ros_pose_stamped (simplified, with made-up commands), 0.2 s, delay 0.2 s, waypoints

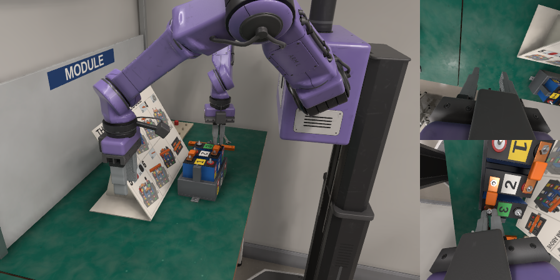R 309 -78 937, 1 0 -100, 97 23 1, 9. L 466 336 1013, 0 0 -100, -3 -100 0, 46. Base. Camera 195 943 1435, 12 -89 -44, -99 -15 3
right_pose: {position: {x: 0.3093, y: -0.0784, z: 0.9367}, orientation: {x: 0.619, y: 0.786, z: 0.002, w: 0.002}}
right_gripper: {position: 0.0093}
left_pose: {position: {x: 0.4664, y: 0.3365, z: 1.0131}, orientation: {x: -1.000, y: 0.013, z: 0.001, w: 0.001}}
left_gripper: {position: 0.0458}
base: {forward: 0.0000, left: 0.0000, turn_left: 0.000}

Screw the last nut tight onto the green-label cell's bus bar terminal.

right_pose: {position: {x: 0.2986, y: -0.0740, z: 0.9367}, orientation: {x: 0.934, y: 0.358, z: 0.003, w: 0.003}}
right_gripper: {position: 0.0064}
left_pose: {position: {x: 0.4669, y: 0.3366, z: 1.0120}, orientation: {x: -1.000, y: 0.018, z: 0.000, w: 0.001}}
base: {forward: 0.0000, left: 0.0000, turn_left: 0.001}
